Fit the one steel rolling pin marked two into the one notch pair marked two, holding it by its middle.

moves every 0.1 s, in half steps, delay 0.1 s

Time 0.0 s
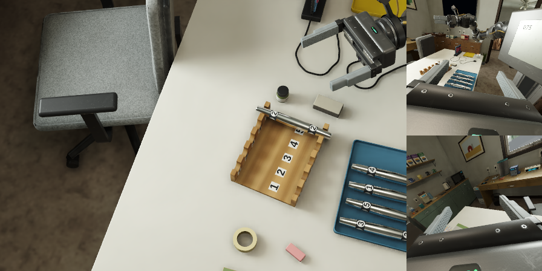C563 R532734400407507463465518592110e619760476 L592756288509507599599512490110e645771196

hold
R493504503500502500500
R483512506499506498500
R466532511498512495500
R450552516498520490489
R447576524499526487500
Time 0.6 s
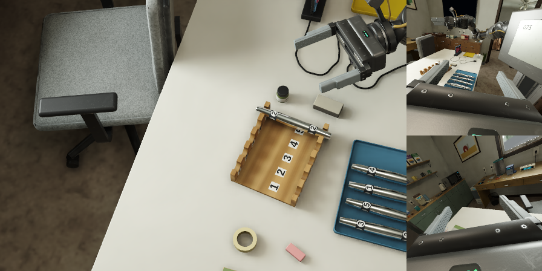C563 R527738402405509469471520594104e618760475 L593756288509507599599512490110e645771196

R457596526498530486484
R477608526498530481500
R496612524500530476482e481460502
R508594518500524476500e474430505
R514568511502516479500e467438500
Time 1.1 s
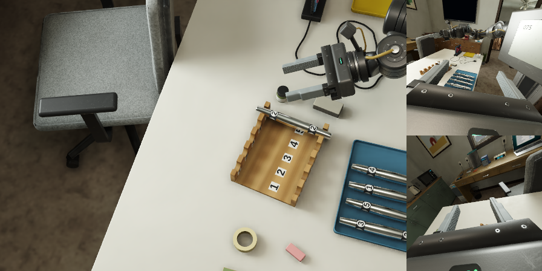C563 R520767408404528496502523597067e613755474 L592756288509507599599512490110e645771196

R513552509501512484500e467462491
R514546511501510484500e460490481
R514544511500508485488e460516474
R510536508500508487500e456520472
R507528506501506488500e464516475
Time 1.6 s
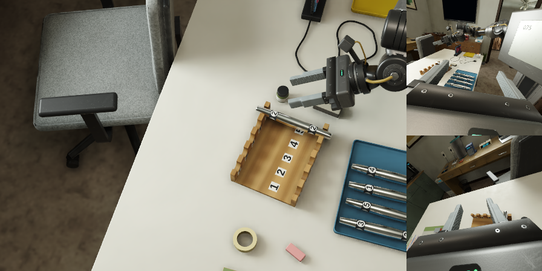C563 R524777410408539504513522597055e605752471 L592756288509507599599512490110e645772196

R505520502502504490500e468502477
R506522499500504491500e468484484
R506520504500504491500e475466489
R506520504500504491500e478460490
R507522501500504491500e474456487
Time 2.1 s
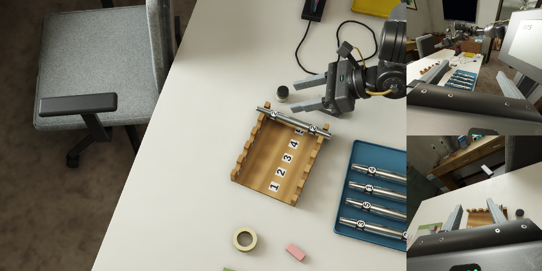C563 R525783411411546507518520596055e597750466 L592756288509507599599512490110e645771196

R509520505502504490493e476450487
R510524507502506490500e473446484
R512526508501506488500e476446482
R511528506500506487500e476448480
R512530508501506484500e473454479
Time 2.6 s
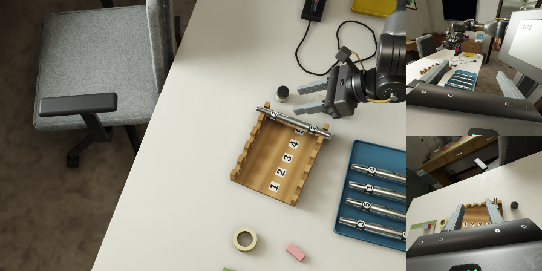C563 R528789412416553512524518595048e590737463 L592756288509507599599512490110e645771196

R512530508502506486500e475462479
R517536508502508481500e475470474
R522552510503512472497e470474468
R527568510502514466500e469480466
R527572510503514463500e472486469
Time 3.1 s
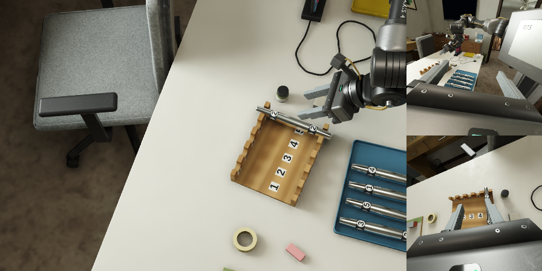C563 R532800414429568519535511593048e584728457 L593756288509507599599512490110e645771196

R522570510502512466500
R516566510501510473500
R509558509501506484500
R501542506501502493500
R497526503
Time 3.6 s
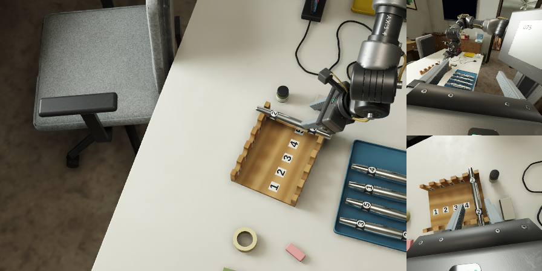C563 R536818417448582526544500590045e578730451 L592756288509507599599512490110e645772196

R497514503
hold
hold
hold
R496506502
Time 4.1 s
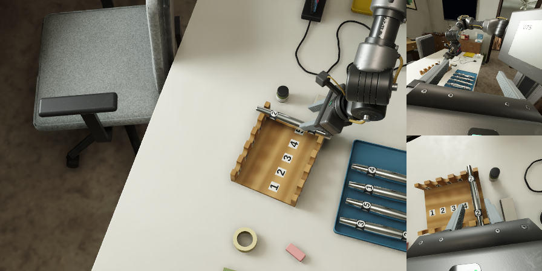C563 R536820417448582526544500590045e578731451 L592756288509507599599512490110e645772196

R492514506
R484528509
R477540513499498498500
R474544514e510532513
R474544514
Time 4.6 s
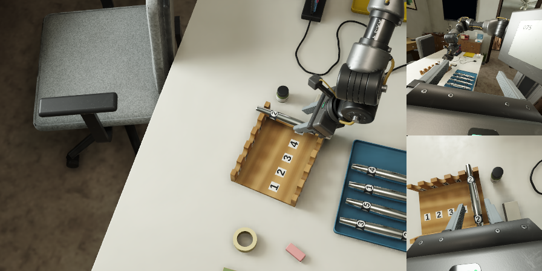C563 R532827419449582525544499590045e579734452 L592756288509507599599512490110e645772196

R477538513
R480528509
R487518506
R493512503
hold
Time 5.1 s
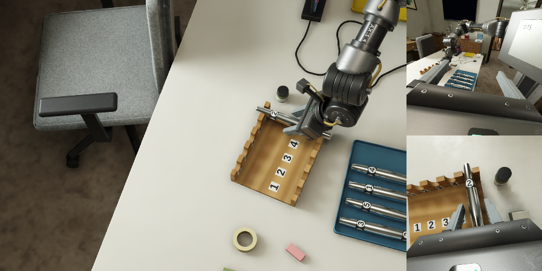C563 R527835422449582525543499590045e580740453 L592756288509507599599512490110e645771196

hold
R500500500
R500500500498500501460
R501500502500500500460
R501500502500500500460
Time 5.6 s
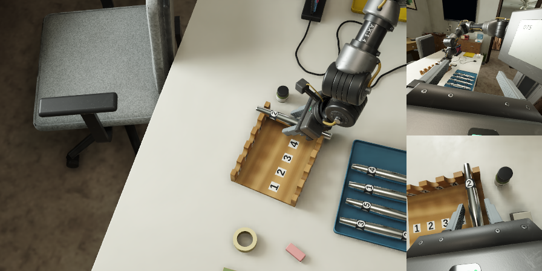C563 R526835422449582525544500590045e580740453 L592756288509507599599512490110e645771196

hold
R500500500500500500470
hold
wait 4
R502492499
R502484499
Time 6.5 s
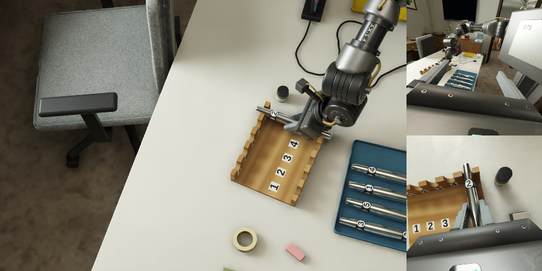C563 R526835422449582525543500590024e580740453 L592756288509507599599512490110e645771196

R498470496
R496458491
R488456473
R478460451
R468474435
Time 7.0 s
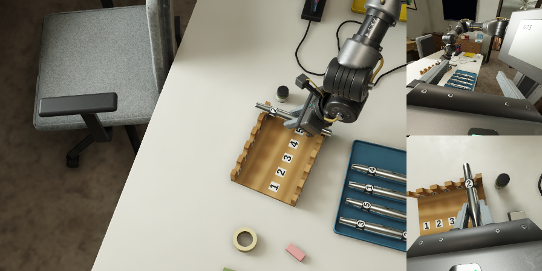C563 R525826418449582524543500590024e577736450 L593756289509507599599512490110e645771196

R464488426e444488426
R463498424e447490419
R466502425e453498422
R470508435
R476516447
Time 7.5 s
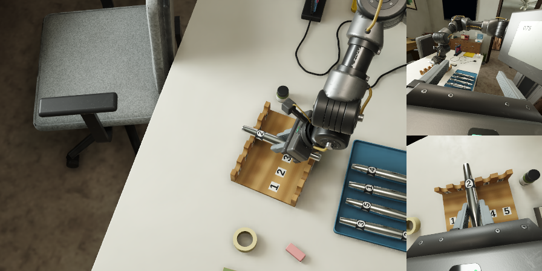C563 R516824401449582525544500590024e567735434 L592756288509507599599512490110e644772196

R486522469
R494518487
R499512498
hold
hold
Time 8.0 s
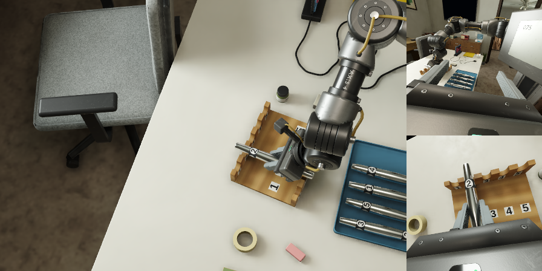C563 R512829394449582525544500590024e563738426 L592756288509507599599512490110e645772196

hold
hold
R501502502
R501508502
R500514500500502500500
R502518499
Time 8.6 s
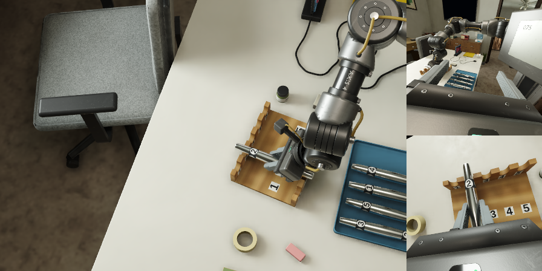C563 R512831394449582525544500590024e563739425 L592756288509507599599512490110e645772196

R502518499
R500516500
R500512500
R502510499
R502506499
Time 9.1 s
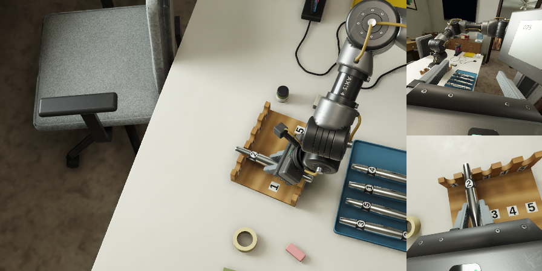C563 R513835394449582525544500590024e563742425 L592756288509507599599512490110e645772196

R500504500
hold
hold
hold
R500502500500500500518
hold
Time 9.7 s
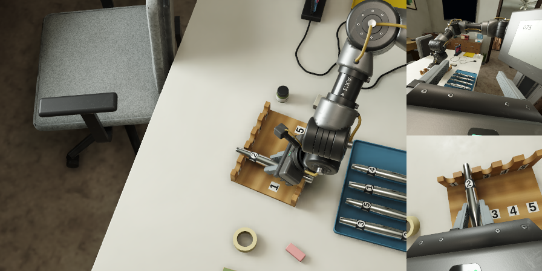C563 R513835394449582525544500590024e563742425 L593756288509507599599512490110e645772196

hold
hold
R502496499
R506490499
R509478496
